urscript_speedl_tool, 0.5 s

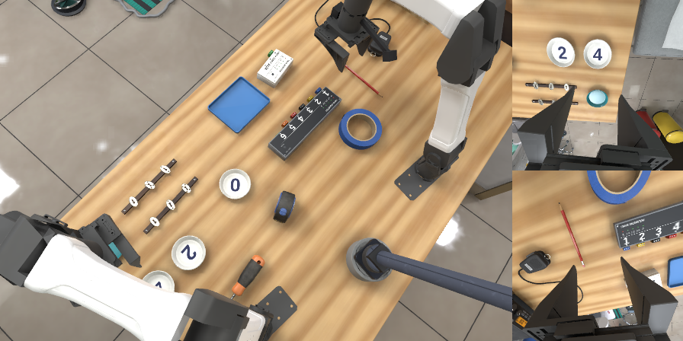R 285 734 545, 3 100 -2, -75 0 -66, 75. L -220 686 6, 4 100 1, -75 4 -66, 75. Camera 849, 5 95 31, 100 -5 0

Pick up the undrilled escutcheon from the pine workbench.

speedl(in_tool([0.000, 0.000, 0.000, 0.00, 0.00, 0.00]), a=5) # right
rq_move(0) # right
speedl(in_tool([0.002, -0.026, 0.010, 0.00, 0.02, 0.08]), a=5) # left
rq_move(63) # left
